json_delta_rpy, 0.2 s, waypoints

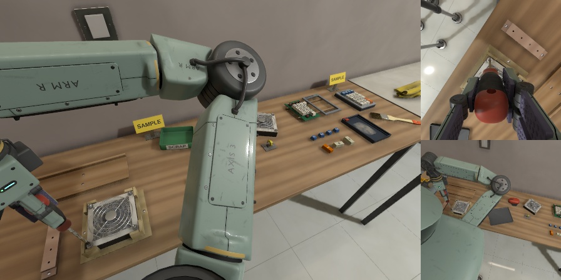R 482 193 204, 0 0 -100, 78 62 0, 31. Base. Head -20 44. Camera 233 -28 539, 68 -25 -69, -34 -94 0

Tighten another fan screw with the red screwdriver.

{"arm": {"position": {"x": 2.8, "y": -1.0, "z": -2.0}, "rotation": {"roll": 0.5, "pitch": 0.0, "yaw": -29.5}, "grip": 0.18}, "base": {"forward": -0.2, "left": 0.1, "turn_left": 0.0}}
